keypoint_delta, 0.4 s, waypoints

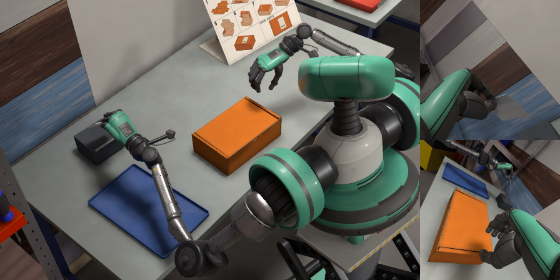R 106 1187 1428, -22 97 -10, -88 -24 -40, 35, tips 15 22 124, 21 72 125, 4 72 126, -12 73 121, -28 75 110. L -387 1147 1260, -64 44 63, 30 90 -32, 0, tips 15 -42 123, 18 -51 125, 6 -44 64, -9 -41 58, -21 -41 52. Base. Camera 2140, -5 70 71, 100 6 0

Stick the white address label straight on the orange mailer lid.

R500500500503501502495499499t500500500i500500500m500500500r500500500l500500500 L500501500499497501500496500t503484493i503521489m500499498r499499499l500500500 B500500500
